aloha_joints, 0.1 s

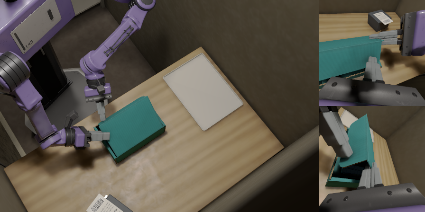R joints 131 -7 -6 120 -75 78 121, 528 -118 153, 60 69 -40, 66 -15 73, 5. L joints 59 30 99 120 4 74 32, 469 -69 148, 58 -50 -64, -65 -76 0, 0. Torso joints 831. Base. Camera 889 -327 1527, -19 29 -94, 78 63 4
[1.028, 0.525, 1.732, 2.100, 0.075, 1.298, 0.561, 0.00, 2.292, -0.128, -0.101, 2.095, -1.305, 1.357, 2.111, 0.05, 0.831, 0.000, 0.000, 0.000]

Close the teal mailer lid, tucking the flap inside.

[1.017, 0.503, 1.738, 2.041, 0.093, 1.267, 0.546, 0.00, 2.294, -0.122, -0.102, 2.095, -1.315, 1.363, 2.117, 0.04, 0.831, 0.000, 0.000, 0.000]
